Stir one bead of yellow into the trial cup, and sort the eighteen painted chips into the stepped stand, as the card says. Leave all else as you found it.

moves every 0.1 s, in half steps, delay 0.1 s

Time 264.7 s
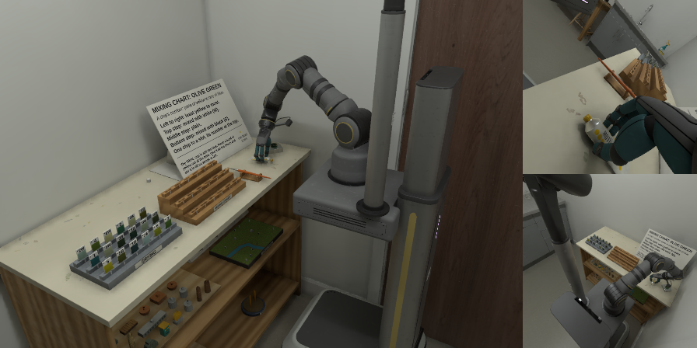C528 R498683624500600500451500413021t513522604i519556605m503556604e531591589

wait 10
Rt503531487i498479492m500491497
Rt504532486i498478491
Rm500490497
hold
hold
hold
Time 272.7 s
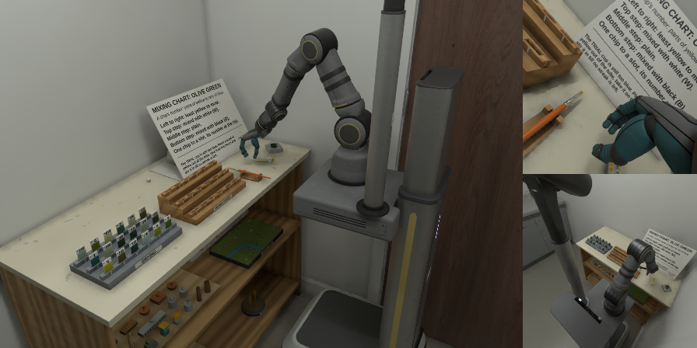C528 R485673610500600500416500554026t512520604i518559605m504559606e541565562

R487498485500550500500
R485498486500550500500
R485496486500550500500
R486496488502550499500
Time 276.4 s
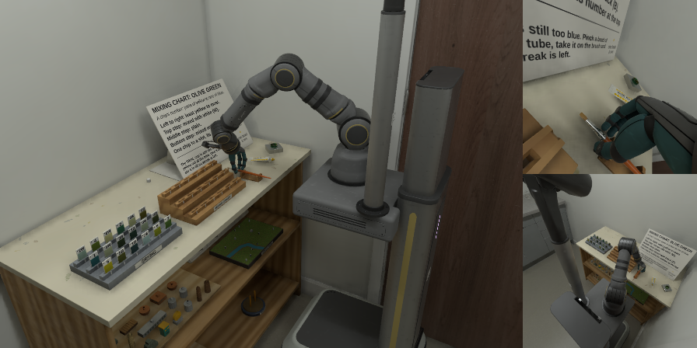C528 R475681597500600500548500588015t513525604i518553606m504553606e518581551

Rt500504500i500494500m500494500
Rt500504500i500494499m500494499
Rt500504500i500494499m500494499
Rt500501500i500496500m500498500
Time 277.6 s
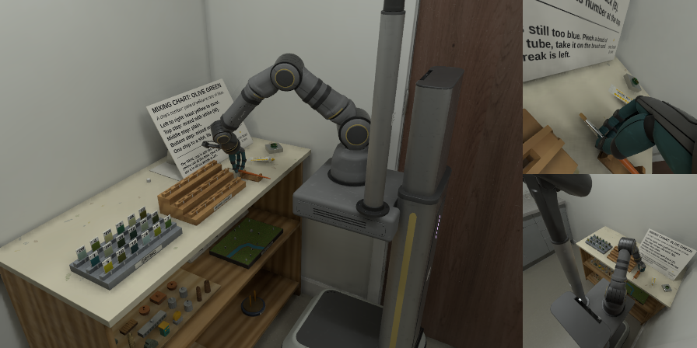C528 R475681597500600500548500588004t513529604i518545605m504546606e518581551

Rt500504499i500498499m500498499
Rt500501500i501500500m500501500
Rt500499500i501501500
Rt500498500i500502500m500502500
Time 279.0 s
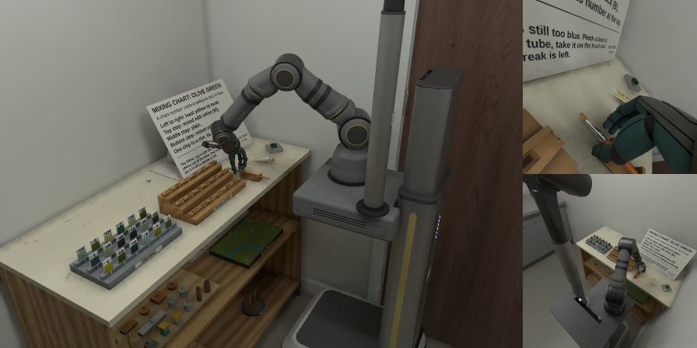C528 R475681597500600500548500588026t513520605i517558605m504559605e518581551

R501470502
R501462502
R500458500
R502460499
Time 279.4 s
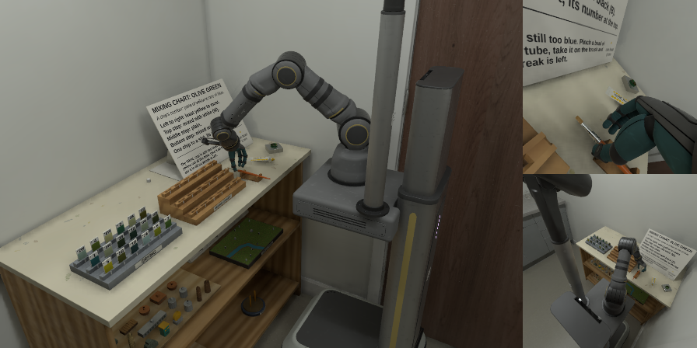C528 R474676597500600500548500588026t513520605i517558605m504559605e521578551

R500468500
R501480502
R501490502
hold
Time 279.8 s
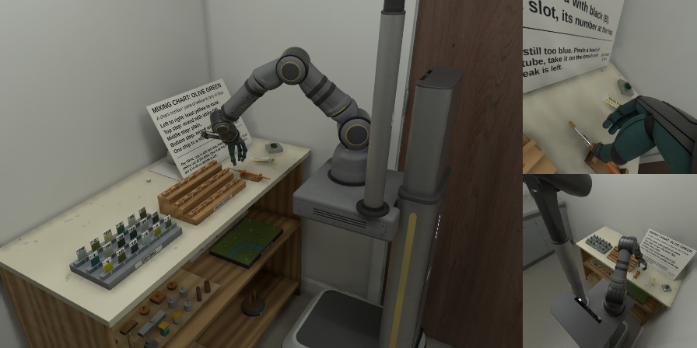C528 R475671597500600500548500588026t513520605i517558605m504559605e523576551

hold
hold
R500520500500504500500
R500540500500506500500
R500554500
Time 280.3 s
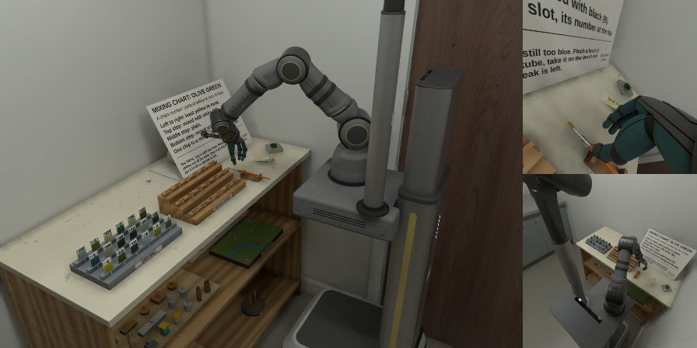C528 R475673597500600500549500587026t513520605i517558605m504559605e521578551

R500552500
R500536500
hold
hold
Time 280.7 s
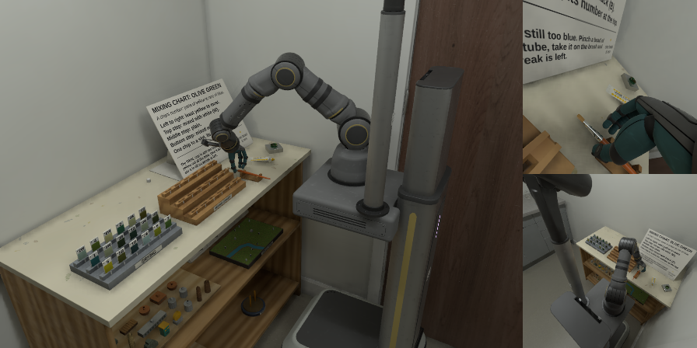C528 R474680597500600500550500586026t513520605i517558605m504559605e518581552

R501502502t500504500i500497500m500498500
Rt500506500i500495500m500496500
Rt500506500i500494500m500496500
Rt500505500i500494500m500496500
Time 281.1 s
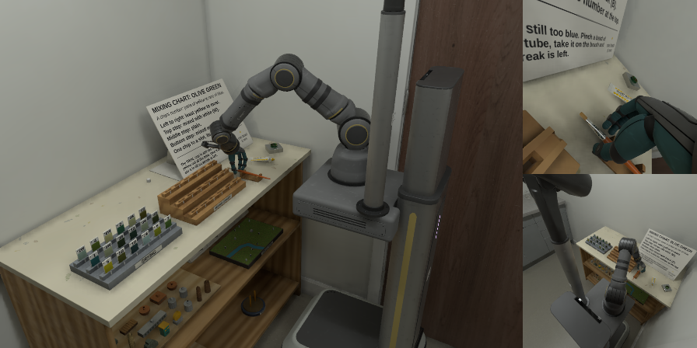C528 R474681597500600500550500587019t513524605i517555606m504556605e518581552

Rt500505500i500494500m500495500
Rt500505500i500494500
Rt500505500i500494500m500495500
Rt500505500i500494500m500495500
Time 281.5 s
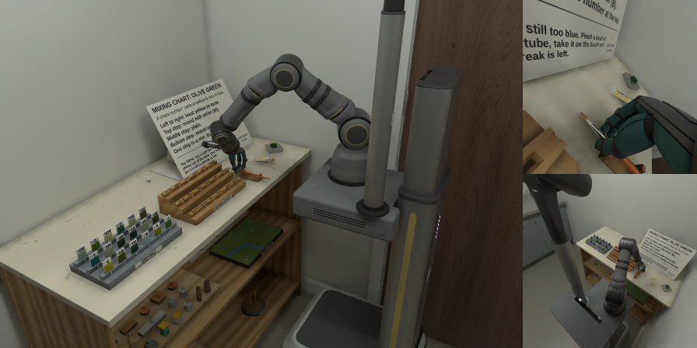C528 R474681597500600500550500587008t513529605i517549606m504551605e518581552

Rt500501499i500499499m500495500
Rt500504499i500496499m500500499
Rt501509497i500494498m500500499
Rt501511497i500493498m500500499
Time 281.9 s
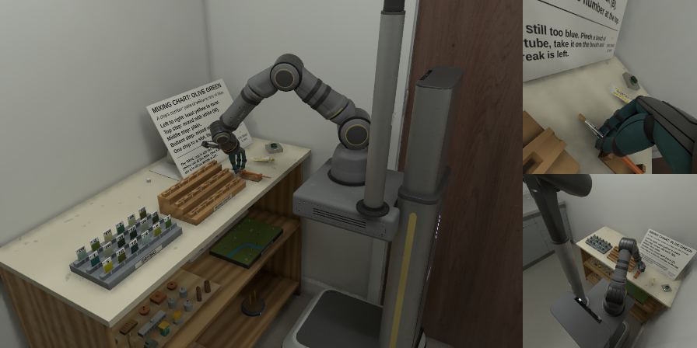C528 R474681597500600500550500587006t513529605i518547606m504549605e518581552

Rm500498499
Rt501509497
hold
hold
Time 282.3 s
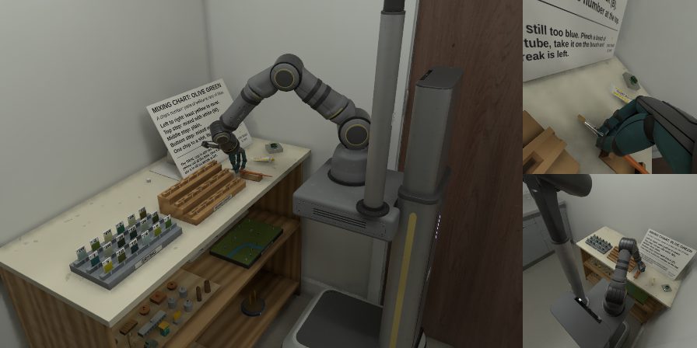C528 R474681597500600500550500587005t513531605i518546606m503549605e518581552

hold
R503478503
R506460505501500498500
R509456510501492491500
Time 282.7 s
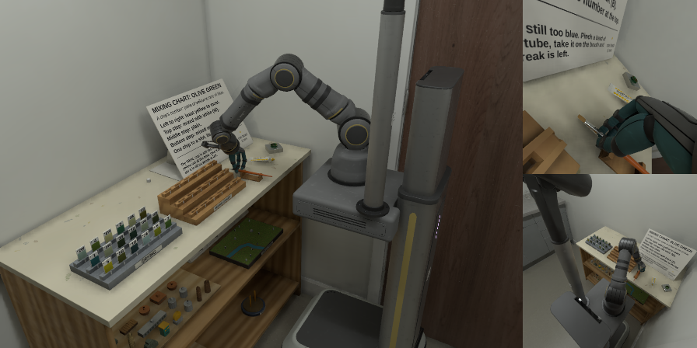C528 R475680597500600500550500587005t513531605i518546606m503549605e519580552

R512468513503480482500
R518480518503472474500
R520484519503466470500e501498491
R525486522505464467500
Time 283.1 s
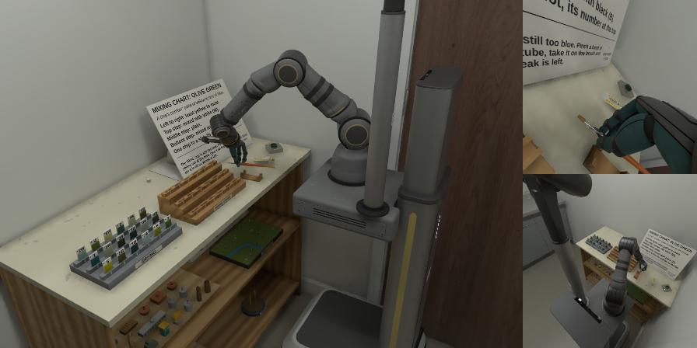C528 R477674599509600502541495591005t513531605i518546606m503549605e521578552

R525486522505464467500
R528488523507462467500
R528488523507464467500
R528488523505462467500
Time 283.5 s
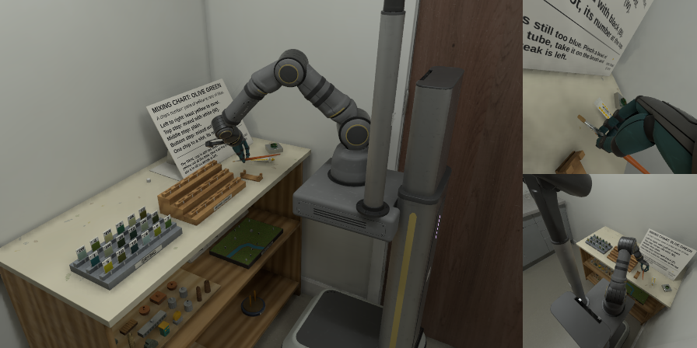C528 R482672602526596508519486597005t513531605i518546606m503549605e521578550

R527488521505464467500
R525488522505464467500
R527488521505464467500
R528488523505462467500
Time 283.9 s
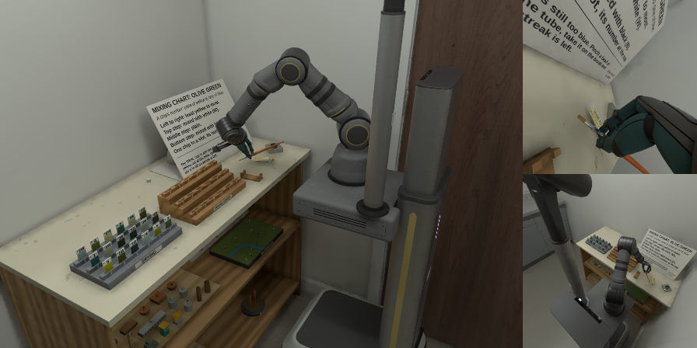C528 R486670606541590518496482598005t513531605i518546606m503549605e523576550

R528488523505462467500
R527490521505462467500
R527488521505464467500
R529490520505464467500
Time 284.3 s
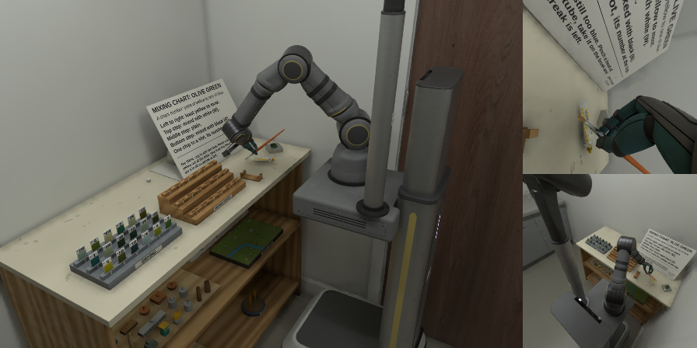C528 R491668610552580530472483595005t513531605i518546606m503549605e525574549

R529490520505464467500
R529490520505464467500
R530488522505464467500t502508498i499493497
R530488522505464467500
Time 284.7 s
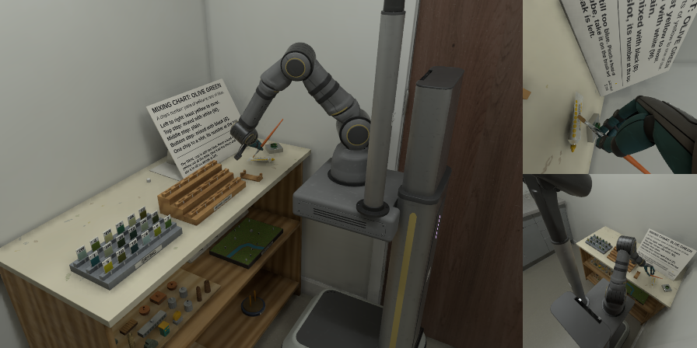C528 R496666613558569543451487586004t513531605i518546606m503549605e527573549

R530488522505462467500
R531490520505462467500
R531490520505462467500
R532490522505464467500e515488493
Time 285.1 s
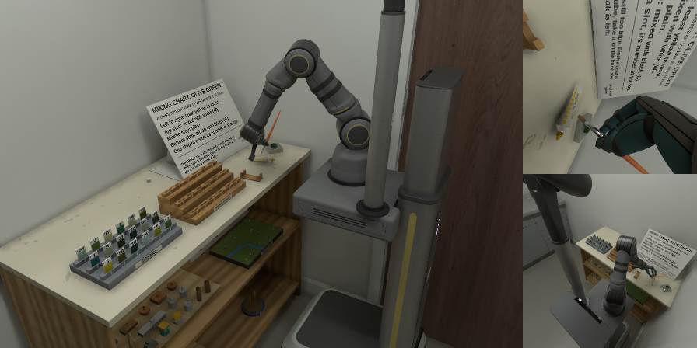C528 R501664617559557557433496574005t513530605i518546606m503549605e530570549

R532490522505464467500
R532490522505464467500
R531490520505464469500
R527490519504470474500
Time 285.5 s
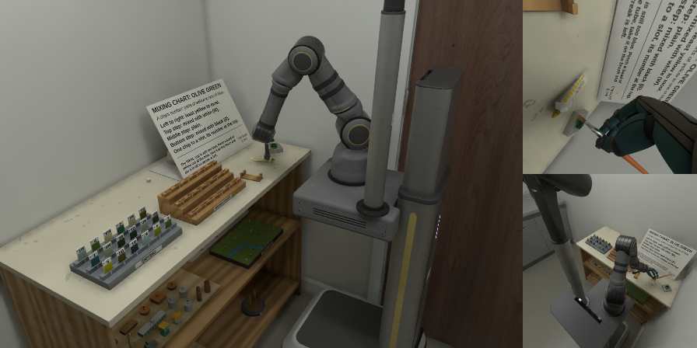C528 R506662621556545570419508559005t513530605i518546606m503549605e533568548

R521492514504476478500
hold
hold
hold
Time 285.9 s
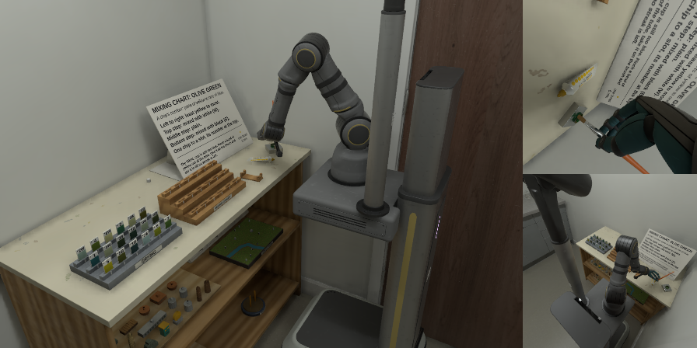C528 R509660623551537578414517548005t513530605i518546606m503549605e535567549

R501500502
hold
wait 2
R499518504
R500536506
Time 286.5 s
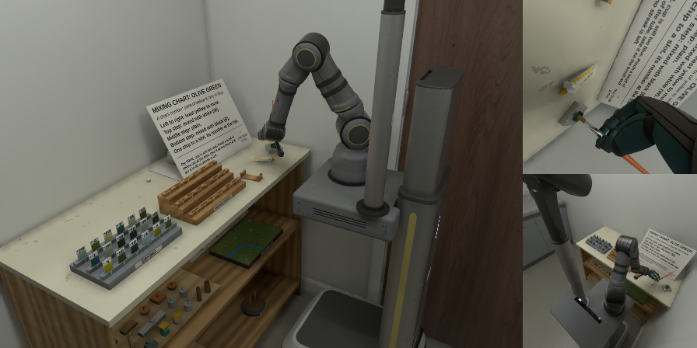C528 R509661623551537578414517548005t513530605i518546606m503549605e534567549

R500550508
R500552508
R500538506
hold
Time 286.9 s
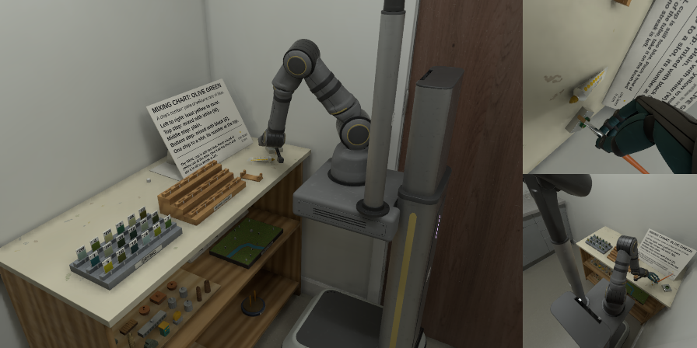C528 R509668624551537578414517548005t513530605i518546606m503549605e527573550

hold
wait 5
R499498502
hold
hold
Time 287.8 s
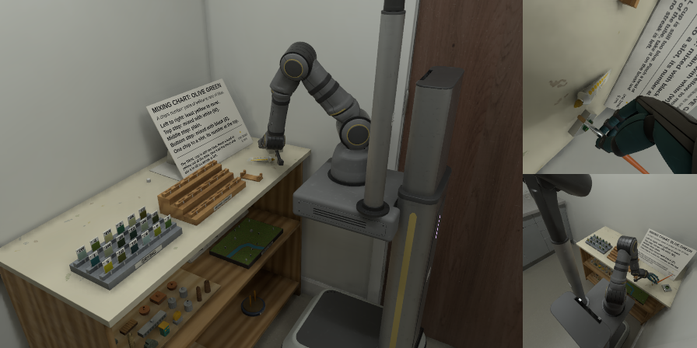C528 R509669625551537578414517548005t513530605i518546606m503549605e526573550

R501500502
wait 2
R497512503
R495522506
R491524505
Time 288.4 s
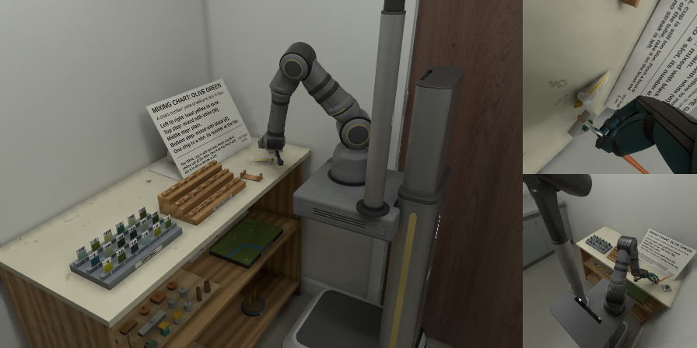C528 R509671625551537578414517548005t513530605i518546606m503549605e525574550

R493518504
R494508502
hold
R500496500
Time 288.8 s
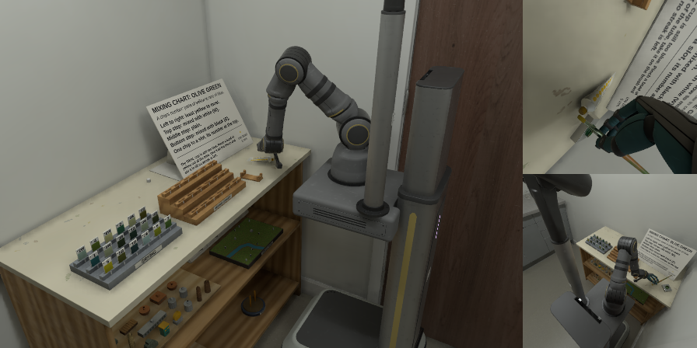C528 R508673625551537578414517548005t513530605i518546606m503549605e522576551

R502490501
R504480501
R506470500
R504474499
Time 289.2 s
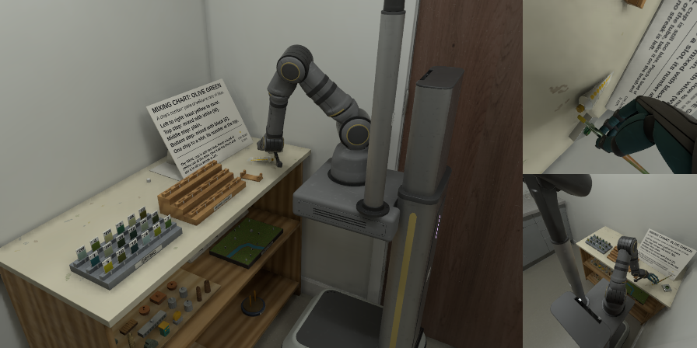C528 R508670625551537578414517548005t513530605i518546606m503549605e525574550

hold
hold
R501498502
Rt502510497i499494498
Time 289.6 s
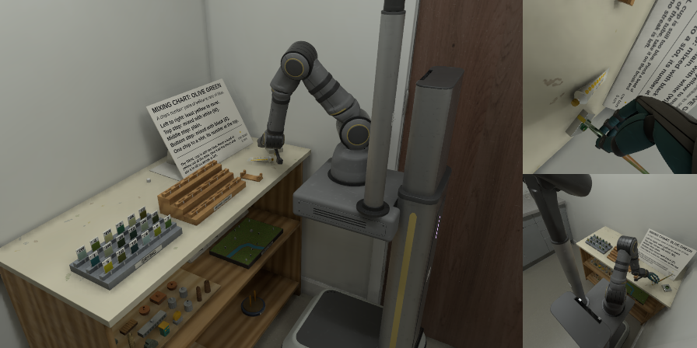C528 R508668625551537578414517548005t513530605i518546606m503549605e526573550

hold
R502496512500498500500
R501490531502496499500
R500480561504494499500
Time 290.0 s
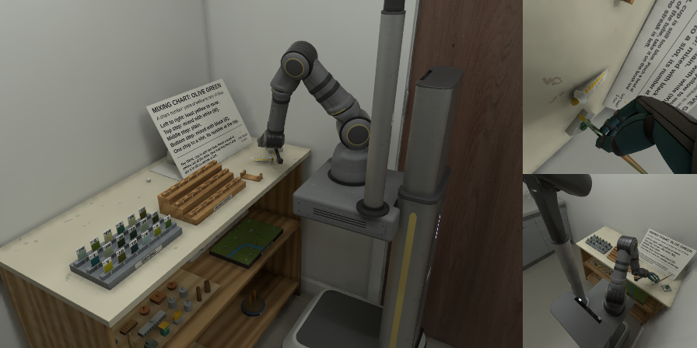C528 R508668627550537578414517547005t513531605i517547606m503549605e527573551

R498470590506492500500
R499466613508490500500
R501470625510488499500
R501486613508488500500
